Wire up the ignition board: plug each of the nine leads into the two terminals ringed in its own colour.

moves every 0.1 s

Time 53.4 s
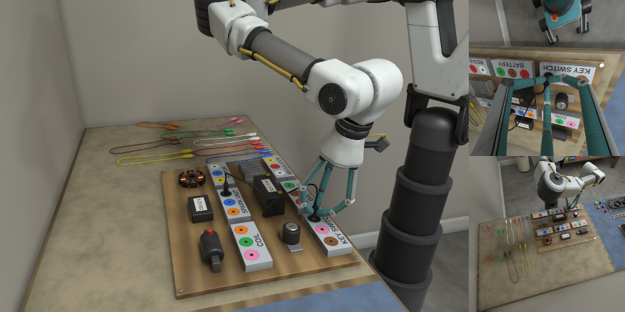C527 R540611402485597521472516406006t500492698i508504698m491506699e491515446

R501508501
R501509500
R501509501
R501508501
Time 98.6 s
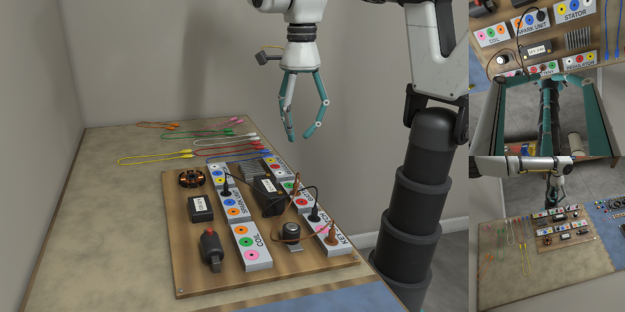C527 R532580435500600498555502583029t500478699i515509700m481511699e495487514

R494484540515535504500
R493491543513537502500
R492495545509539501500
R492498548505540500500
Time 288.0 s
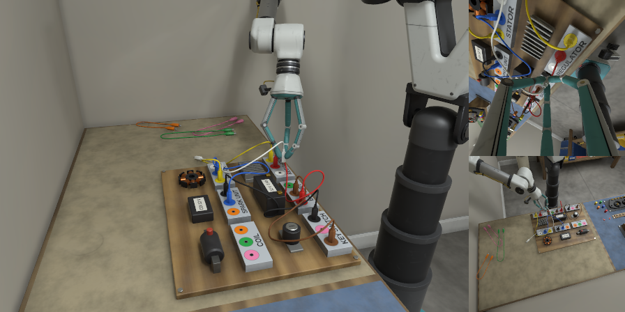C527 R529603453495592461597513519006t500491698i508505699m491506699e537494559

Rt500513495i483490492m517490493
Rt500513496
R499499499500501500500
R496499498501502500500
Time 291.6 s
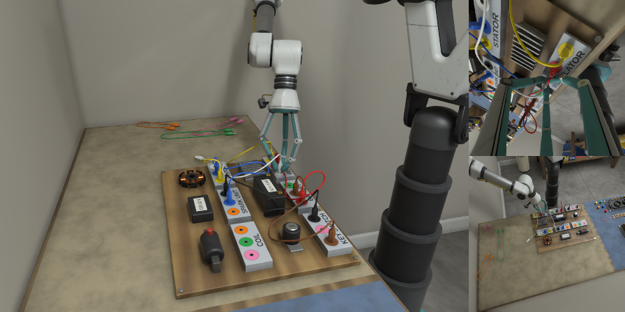C527 R528613454494592462598513516006t500490698i506504697m490504699e533498556

hold
R501501498
R501497498
R501497498
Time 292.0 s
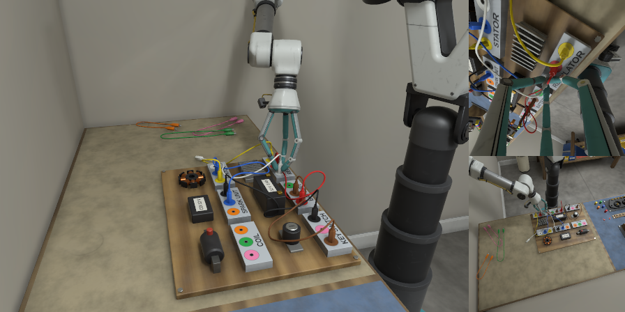C527 R528613454494592462598513516006t500490698i506504698m490505699e533498556

hold
Rt500517494i481488492m521489491
Rt500514496i484490494m518491493
hold
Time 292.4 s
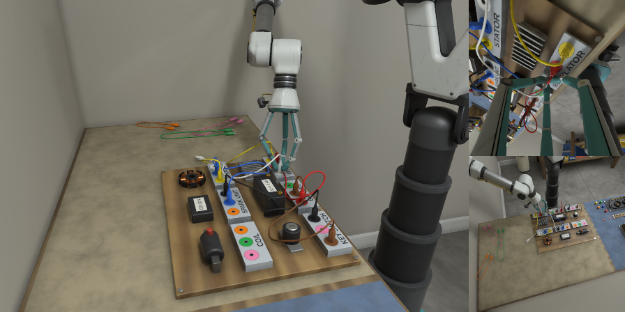C527 R528613454495592462598512517006t500491699i507505698m490505699e533498556

hold
hold
Rt500495500i505503500m494503500
Rt500496499i505503499m495503499
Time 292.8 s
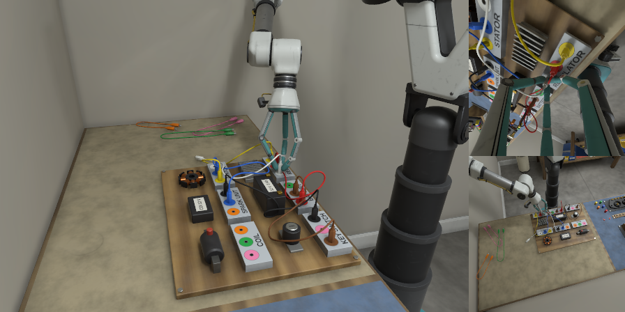C527 R528613454495592462598512517008t500490699i507506699m490506699e533498556

hold
Rt500495499i505503499m494504500
Rt500492501i506503501
Rt500492501i505502502
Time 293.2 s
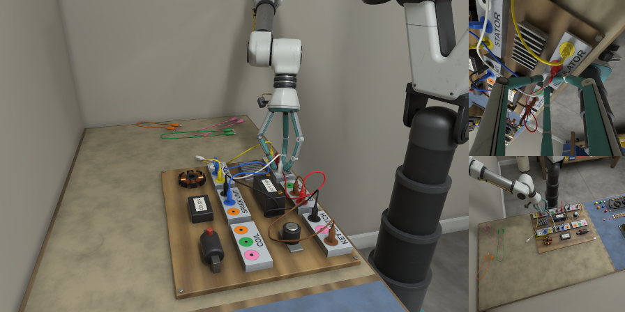C527 R528612454495592462598512517022t500483698i512509697m482510699e533498556

Ri503500502
Rm499500501
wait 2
Ri503501501
R502498499
R501489499501500500500
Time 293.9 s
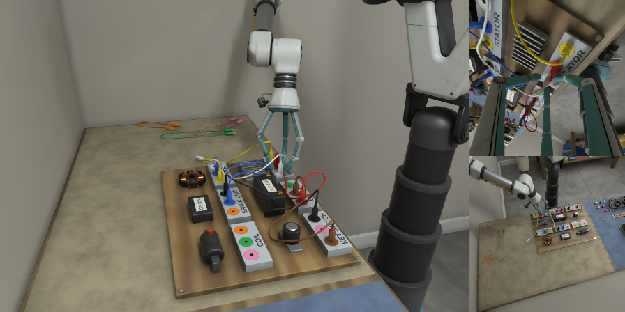C527 R528612454495592462598512517027t500478699i513508698m481511700e533498556

R501476498504500499500
R500460497510498498500
R498448496517496497500
R490443499524490497500
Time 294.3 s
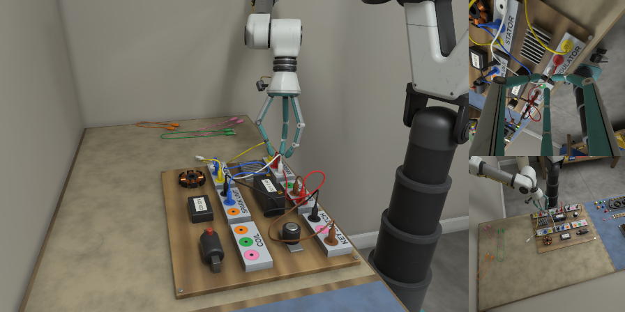C527 R527600454497596473598508520028t500478699i515509699m481511700e533497556

R481444504528485497500
R470453511529480498500
R461464517527477500500
R453477523522473501500
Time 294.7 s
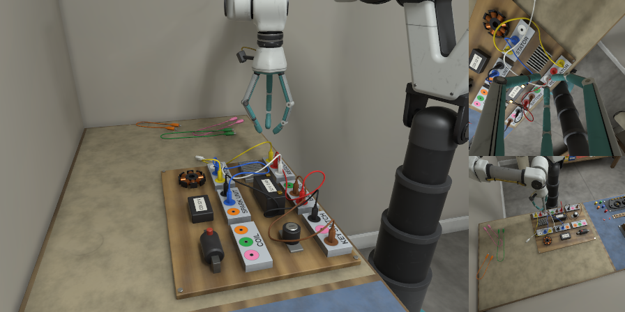C527 R517586460501600504591497542028t500478699i515509699m481511700e519504546

R447488528516470502500
R443495533509467502500
R441499535504465502500
R440504536501465501500
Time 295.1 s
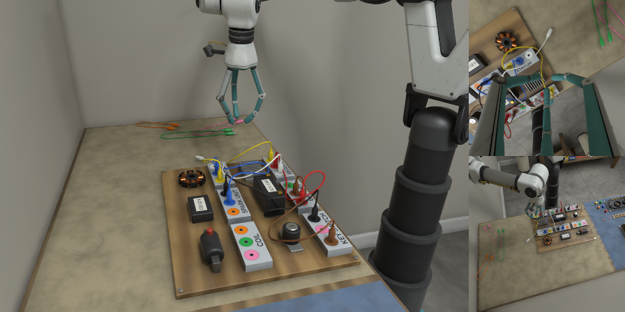C527 R498584471496599514569492572028t500478699i515509699m481511700e519503546

R442511535501465501500
R447524531500467501500
R455536527500470501500
R466544521500475501500
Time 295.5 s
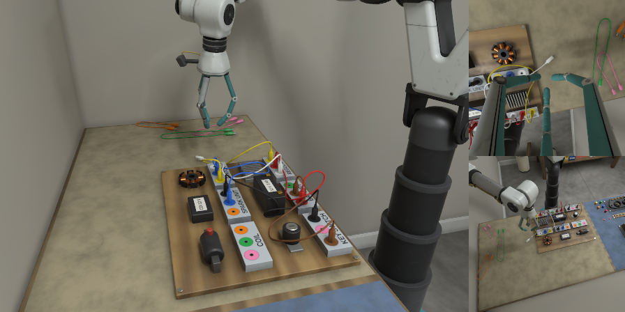C527 R480593481492599512540492591028t500478699i515509699m481511700e524500550

R476547516500481501500
R485543510500487501500
R490537506500492501500
R494529504
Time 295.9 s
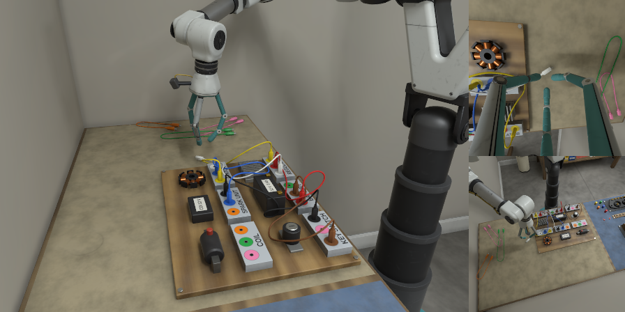C527 R474607485490599511526492596028t500478699i515509699m481511700e523503550

R496522502
R498513501
hold
hold
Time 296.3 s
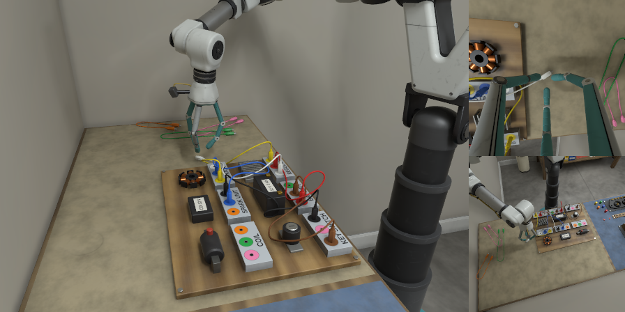C527 R473612486490599510525492597028t500478699i515509699m481511700e522504548

hold
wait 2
R501508499500503501500
R501516499500506501500
R500522499500506500500
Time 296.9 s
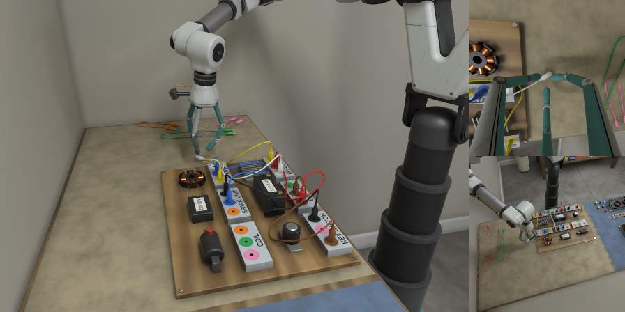C527 R473614486489599511528493596028t500478699i515509699m481511700e521505548

R500520499500504500500
R501514499
R502509499
R501504500
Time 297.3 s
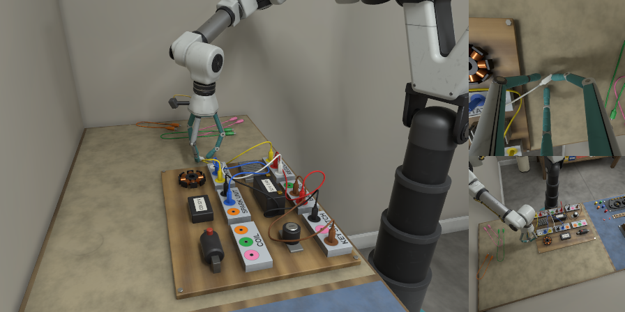C527 R472620485490599511531493595028t500478699i516509699m481511700e519508546

R500503501
R500503502i499500502
R500503502i497499501
hold
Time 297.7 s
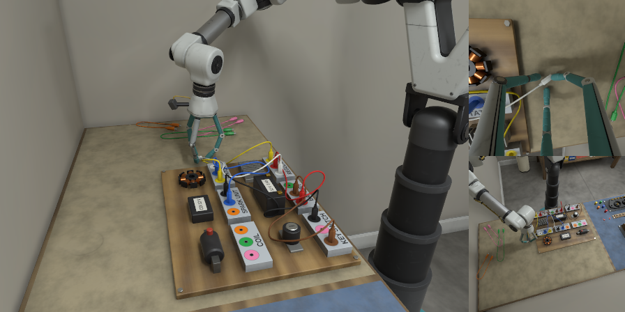C527 R472621486490599511531493595028t500478699i515508699m481511700e519508546

Ri499500501
hold
Ri499501501
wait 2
Rt500502501i500501500m503498500
hold
Rt500502501m504498500
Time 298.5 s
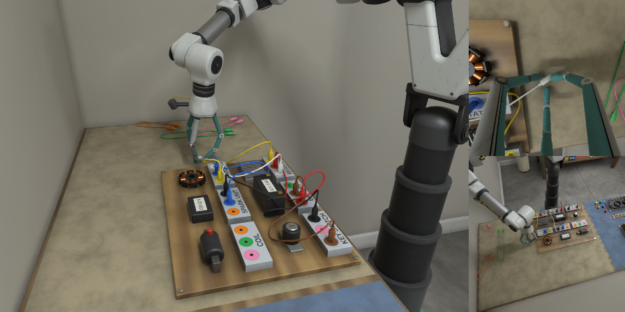C527 R471621486489599511531493595024t500480700i514507698m483510700e519508546

R502502500t500504500m504498500
Rt500504500m504498500
Rt500505500i500500501m504498500
Rt500505500m504498500
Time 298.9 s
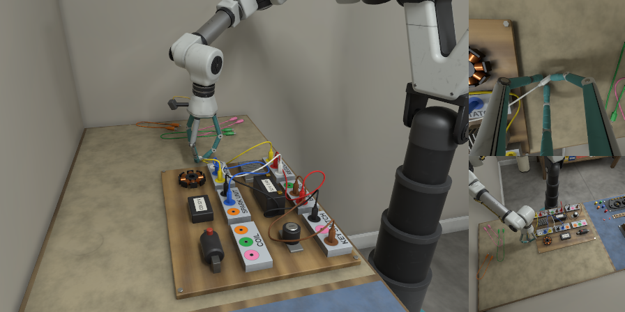C527 R471621486489599511531493595018t500484700i514507698m487507700e519508546

Rt500505500
Rt500506499
Rt500508498i500500501
Rt500508498
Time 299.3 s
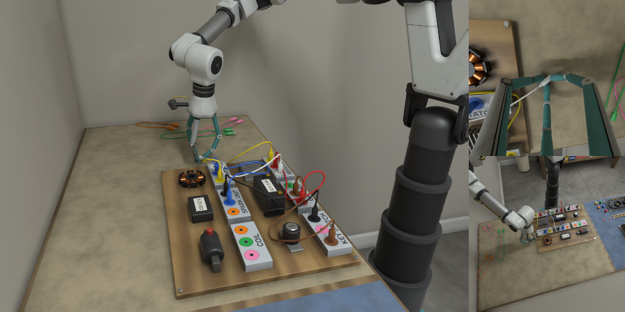C527 R471621486489599511531493595015t500487700i514508698m490507700e519508546

Rt500507497m502498499
Rm503497499
hold
R502500501
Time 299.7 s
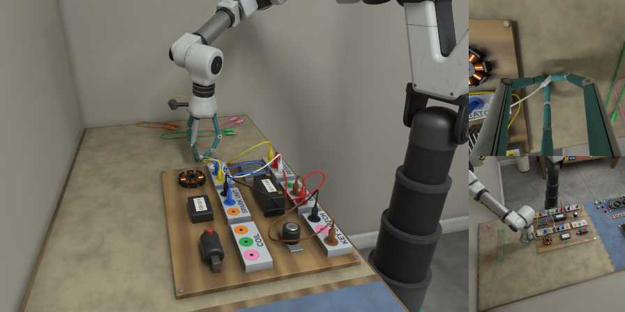C527 R471621486489599511531493595014t500489699i514509698m490507700e519508546

R502494501
R503487500
R503481498t500500501m501497499
R504479497t500498502m502495499
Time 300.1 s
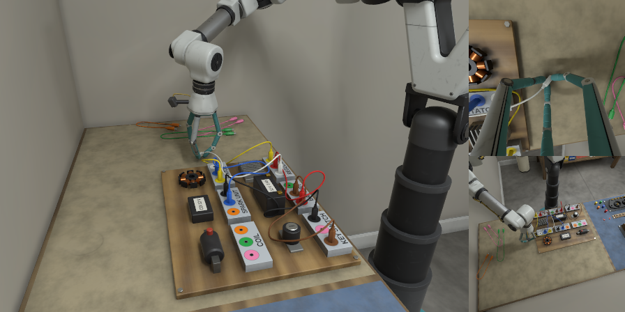C527 R472618486490599511531493595013t500490699i515508699m490507700e520507547

R504484497t500498502m503494498
R503491498m503494498
Rt500502499m503496498
Rm503498499
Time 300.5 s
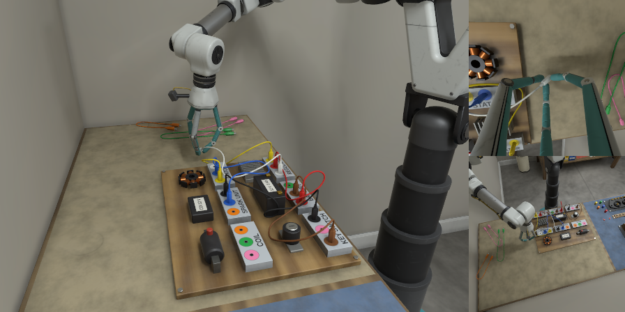C527 R472615485490599511531493595013t500487701i515507699m491503699e521506548

hold
hold
Rt500503498i496499501m499503501
Rm498504501
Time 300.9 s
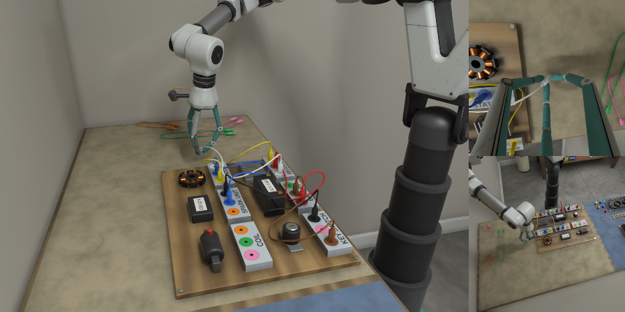C527 R472615485490599511531493595013t500488700i514507699m491505699e521506547

Rt500504498m498505501
Ri495498500m499502501
Rt500503500i494497499m501499500
Rt500501501i494496498m502497499
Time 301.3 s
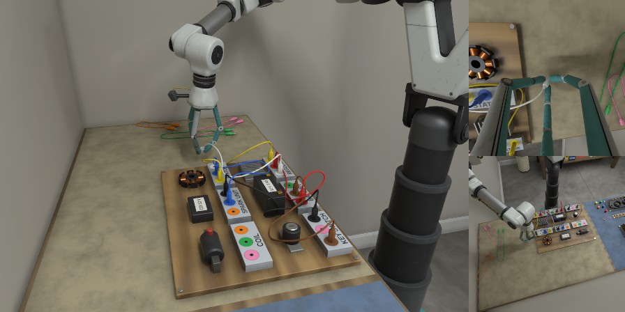C527 R472615485490599511531493595012t500490699i511507701m489509701e521506547

hold
hold
hold
R503494498t500506498i494496498m507495497
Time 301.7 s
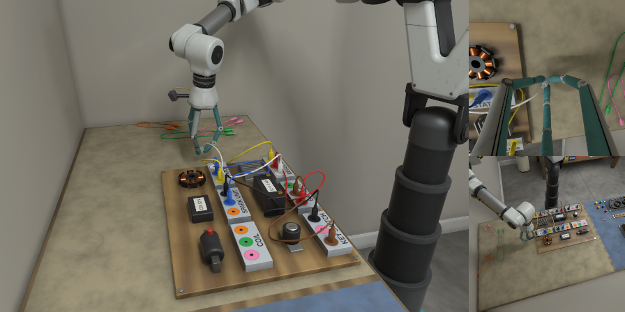C527 R472615485490599511531493595010t500489700i509506700m489507700e521506547

R504489497t500511496i488492495m513492495
R506484495t500515494i482489492m519489492
R507482494m518489492
R506486495
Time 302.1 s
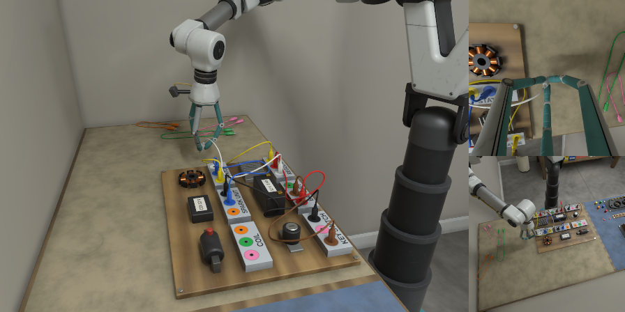C527 R474611484490599511531493595007t500491699i508505699m490507700e521505548

hold
hold
hold
hold
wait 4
